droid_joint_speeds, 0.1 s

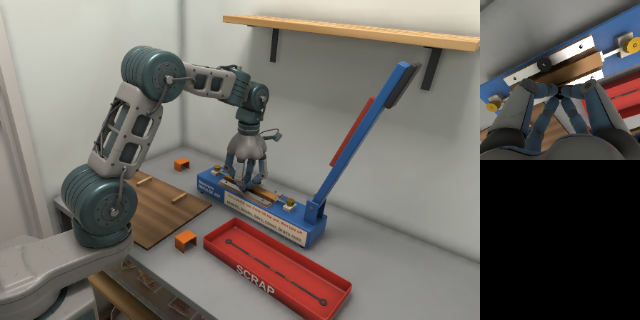R joints 13 -4 23 91 0 67 154, 627 -106 103, 0 0 -100, -96 -29 0, 16, tips 0 -19 156, 16 0 155, 0 16 155, -16 0 155. Torso joints 585. Base. Camera -69 -572 587, 74 51 -44, 60 -80 6

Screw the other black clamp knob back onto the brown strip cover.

[0.00, 0.00, 0.00, 0.00, 0.00, 0.00, 0.00, 0.81, 0.000, 0.000, 0.000, 0.000, 0.000, 0.000, 0.000, 0.000, 0.000, -0.013, 0.000, -0.002, 0.000, 0.000, 0.000, 0.00]
